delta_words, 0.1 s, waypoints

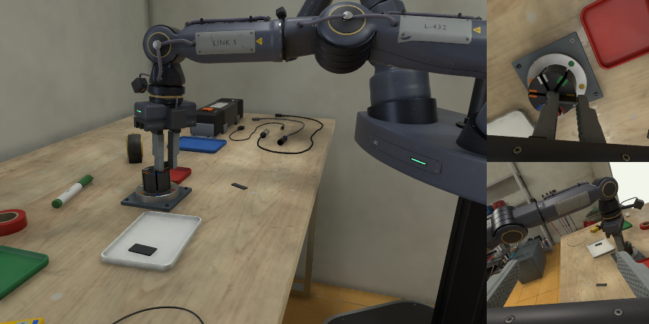R 96 38 997, -30 7 -95, -90 30 31, 110. L -151 248 697, -5 100 -5, 72 7 69, 19. Camera 319, 0 33 94, 100 -1 0

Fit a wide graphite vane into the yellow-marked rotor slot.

R right 0 tipaway 0 L down 1 tipaway 1 close 3
